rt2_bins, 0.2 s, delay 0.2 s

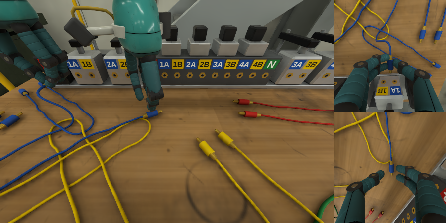R 387 39 59, 0 0 -100, 90 43 0, 25, tips 0 -21 146, 12 20 146, -12 20 146. L 420 247 85, -1 0 -100, 11 99 0, 6, tips 0 13 144, 12 -9 146, -12 -11 146. Base. Head 0 43. Camera 191 0 203, 73 0 -68, 0 -100 0

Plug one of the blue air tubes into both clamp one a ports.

0 128 128 128 128 128 128 205 128 128 128 128 128 128 128 128 128 128 128 128 128 128 128 255 128 128 128 128 128 128 128 128 128 128 128 128 128 128
